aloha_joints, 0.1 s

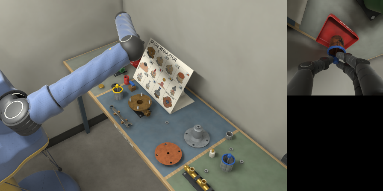R joints 109 18 -111 82 -52 -3 41, 1027 37 138, 51 22 -83, -41 91 -2, 6, tips 0 -15 175, 15 12 177, -15 14 178. Torso joints 565. Base. Camera -140 -1196 1233, 51 52 -68, 70 -72 -2
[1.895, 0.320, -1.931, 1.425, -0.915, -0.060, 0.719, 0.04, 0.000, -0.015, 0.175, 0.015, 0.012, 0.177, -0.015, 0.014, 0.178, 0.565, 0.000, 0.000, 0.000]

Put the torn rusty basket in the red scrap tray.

[1.870, 0.323, -1.935, 1.428, -0.898, -0.084, 0.713, 0.00, 0.000, 0.001, 0.168, 0.015, 0.001, 0.173, -0.015, -0.001, 0.172, 0.565, 0.000, 0.000, 0.000]
